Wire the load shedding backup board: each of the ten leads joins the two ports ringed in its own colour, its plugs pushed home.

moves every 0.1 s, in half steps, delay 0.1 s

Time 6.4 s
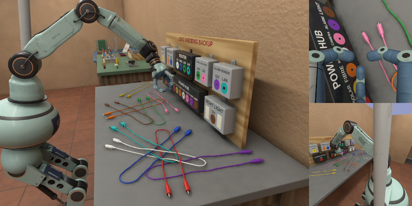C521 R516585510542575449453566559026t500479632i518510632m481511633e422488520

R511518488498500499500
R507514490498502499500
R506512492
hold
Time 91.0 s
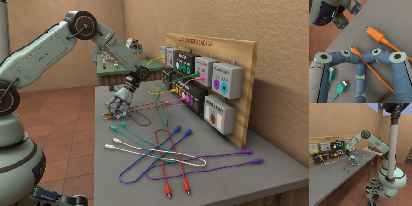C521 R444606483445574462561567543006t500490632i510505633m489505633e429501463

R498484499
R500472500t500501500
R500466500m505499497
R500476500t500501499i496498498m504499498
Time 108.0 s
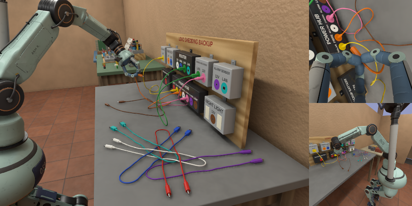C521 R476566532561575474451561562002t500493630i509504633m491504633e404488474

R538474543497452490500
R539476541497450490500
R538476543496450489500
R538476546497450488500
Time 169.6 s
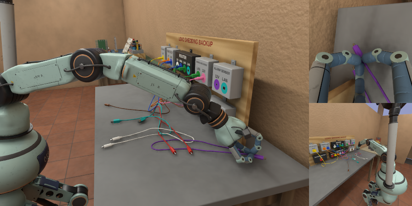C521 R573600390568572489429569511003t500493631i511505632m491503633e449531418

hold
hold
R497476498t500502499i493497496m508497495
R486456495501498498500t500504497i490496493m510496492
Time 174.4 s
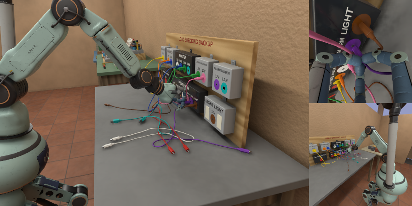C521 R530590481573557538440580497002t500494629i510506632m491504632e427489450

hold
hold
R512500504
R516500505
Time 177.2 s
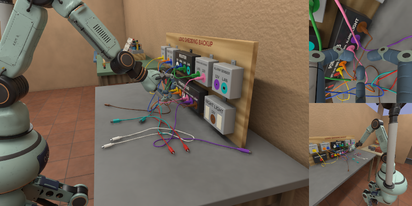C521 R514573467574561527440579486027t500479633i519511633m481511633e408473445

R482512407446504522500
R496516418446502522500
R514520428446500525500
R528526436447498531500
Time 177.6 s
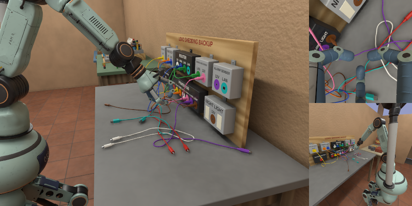C521 R510576447564577498429558459027t500479633i519511633m481511633e403470444

R533530439451496533500
R533532439452494534500
R531532445452494534500
R527532453454494535500
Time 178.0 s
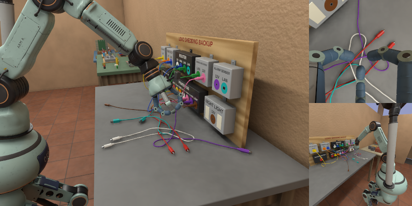C521 R516583432544585471422521442027t500479633i519511633m481511633e415478445

R521530466457494535500
R515532476459494532500
R513534480467496528500
R513538480473498522500
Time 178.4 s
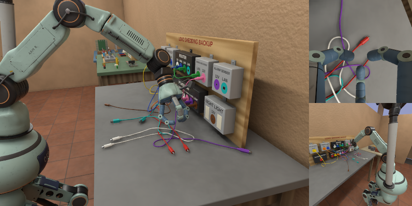C521 R520590425525581446424482437027t500479633i519511633m481511633e429490448

R511540476484500515500
R508536476492502507500
R505520484
R502506494
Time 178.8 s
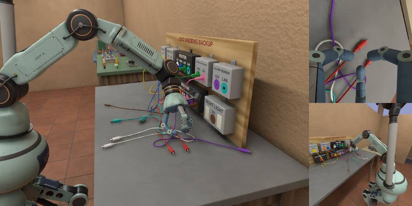C521 R521597419517577438426468440027t500479633i519511633m481511633e437501450

R500502500500500500500
hold
R501502498
R507510488500504500500
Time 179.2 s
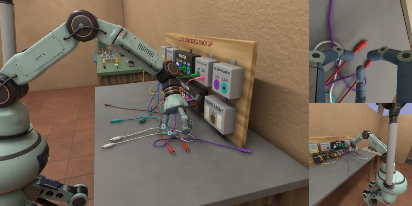C521 R521598419517577438426468440027t500479633i519511633m481511633e438502449

R511522478500506500500
R511530476
R507532478
R504524485
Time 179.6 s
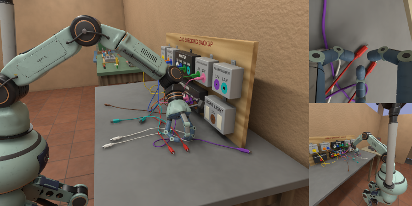C521 R523603414515577438425468443027t500479633i519511633m481511633e440506448

R502516494
R501508498
hold
hold
R500504500t500504501i495497500m505497500
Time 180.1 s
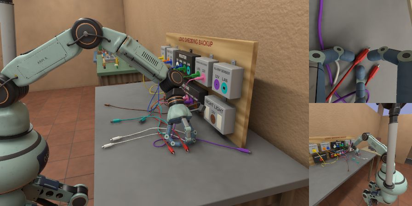C521 R524606413515577438425468442027t500479632i519511633m481511633e442508447

R500506500
Rt500504500
R498506499t500504500i495497500m505497500
Rt500504500i495497500m505497500
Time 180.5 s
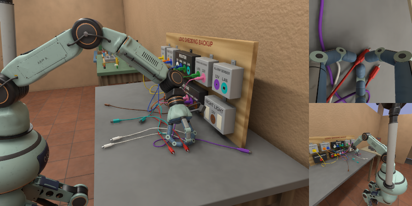C521 R524606413515577438425468442016t500484633i514508633m487508633e442508447

R498506499t500504500i495497500m505497500
Rt500504500i495497500m505497500
Rt500505500i495497500m505497500
R498504499499500502500t500501499i498499498m502498498
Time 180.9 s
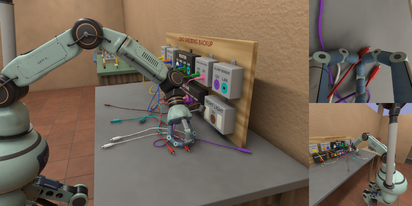C521 R524606413515577438425468442006t500488634i510505633m491506634e442509447

Rt500502497i496498496m504497495
Rt500503496i495497496m505496494
R500502500i496498498
R500496500t500503498i498499500
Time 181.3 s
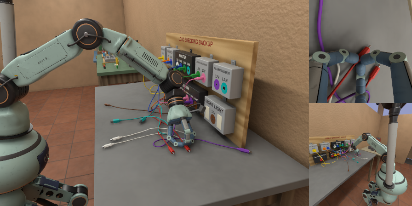C521 R524606413515577437425468443005t500488632i508504631m491506633e442509447

R500486500
R500472500i499500501m504497497
R500464500t500502498i500500501m503497497
R500476500
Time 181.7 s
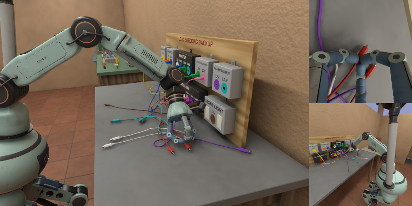C521 R524602413515577437425468443005t500488632i508504632m492506633e441507447

hold
R500500500
hold
hold
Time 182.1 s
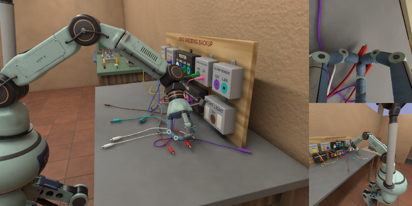C521 R524600413515577437425468443005t500487632i508504632m492506633e440506447

R497476500500500497500t500503498i499499499m503496497
R494450498499502494500t500505497i497498498m505495495
R484430498500502493500m506494495
R472418501502502491500t500506497i496497498
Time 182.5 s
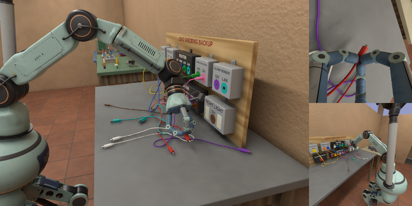C521 R522591413517576437423470443005t500487632i508504632m492506633e436499447

R457408511502502491500
R448404523500500493500i495497496m507495494
R443408543501496496500i495498496m508495494
R443420563500492497500t500507496i494497496m509494493
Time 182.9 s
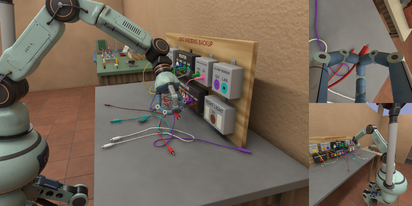C521 R513572417522575438422475443002t500488632i505502630m492505633e425486447

R451438586498486499500i494497496m510494492
R462454601499482502500t500508495i493497496m511493492
R470468610498480503500
R477476615496478505500
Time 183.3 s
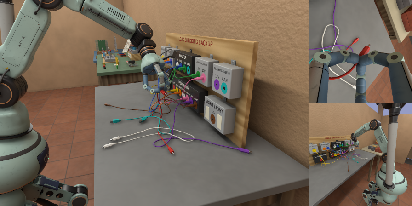C521 R503559439531574441430475433001t500489633i505502630m492506633e409474452

R477482618496476505500
R477486618498476503500
R477490618496476502500
R477494615496474502500
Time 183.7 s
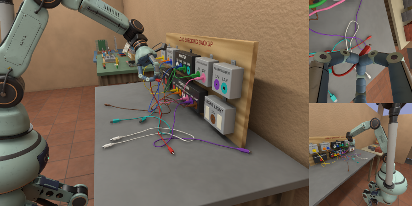C521 R499556462539573444443472423001t500489633i505502630m492506633e405473457

R475498614497474500500m510493492
R471498616499474502500t500508495m511493491
R472502614500472500500t500506496i496498498m508494493
R472508614498472499500i495498498m509494493
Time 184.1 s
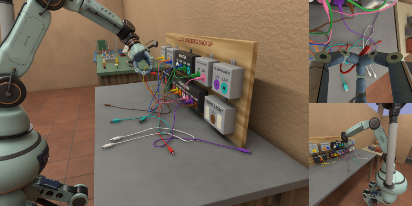C521 R493555488549572451459469414001t500489633i505502630m492506634e403474464

R472512614498472499500t500507495i494497496m510493492
R474516615500468497500t500506496i495498497m509494493
R478522613501466496500t500507495i494497496m510493492
R484528612501466496500t500508495i493497496m511493491
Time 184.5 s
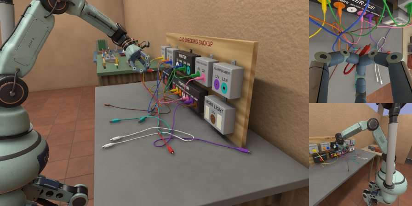C521 R488558514560571463479469407001t500489633i505502630m492506634e402477473

R491534613499464494500
R498538610499462494500
R506544609498460493500t500508494i492496495m511492490
R513550607496458492500
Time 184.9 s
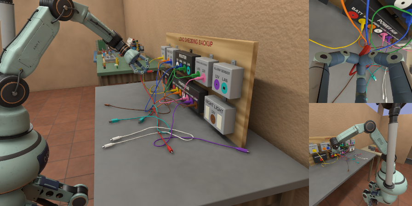C521 R487567542572567482507467406001t500490633i505502630m492506634e402485486

R517556605496456492500
R522558598496456492500
R526562589496460492500
R529560579496464492500
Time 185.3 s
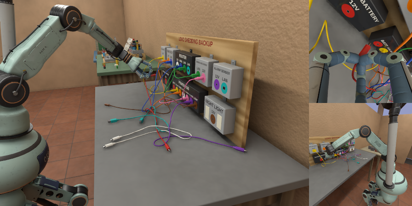C521 R490578562578563500531463412001t500490633i505502630m492506634e405493494

R535554561496472492500
R539546544500482493500
R541532525502492494500
R536518512504500495500
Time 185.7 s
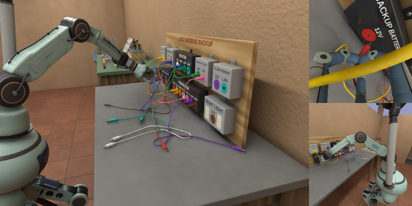C521 R498589575580559512543459420001t500490633i505502630m492506634e409506501

R521508506t500507495i494497496m510493492
Rt500506496i495498497m509494493
hold
R501498498
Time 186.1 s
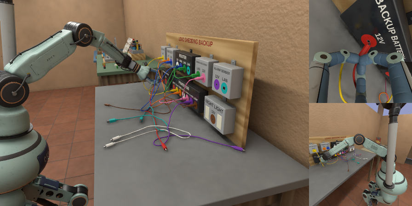C521 R502590576580558513542459419001t500490633i505502630m492506634e412510503

R501500498502500501500
R501500498505500504500
R500500500508502509500
R500500500512502514500
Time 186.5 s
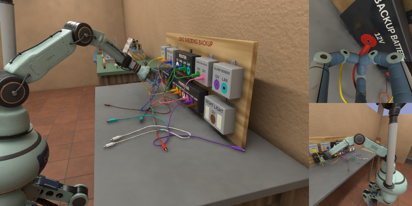C521 R502590576579559514543462418001t500490633i505502630m492506634e412510502

R501500498517502518500
R501500498520502520500
R500500500522502521500
R501502498522502521500
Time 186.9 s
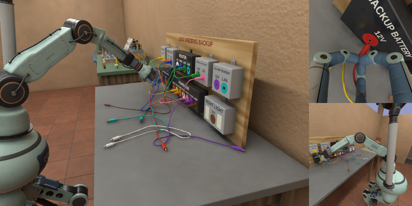C521 R501590576571567521545479413001t500490633i505502630m492506634e413507499

R500502497521502518500
R500500497518500516500
R501500498515500514500m509493493
R500502500513500510500t500507495i493497496m510493492
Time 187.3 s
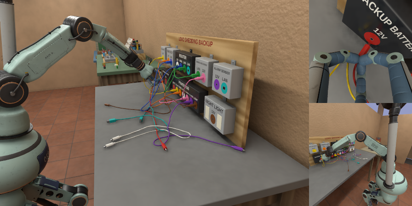C521 R501591576562572531546498411001t500490633i505502630m492506634e415504495

R498502499510502507500t500508495i493496495m511492491
Rt500508494i492496494m511492490
R500500500t500507495i493497496m510493492
Rt500506496i495498497m509493493
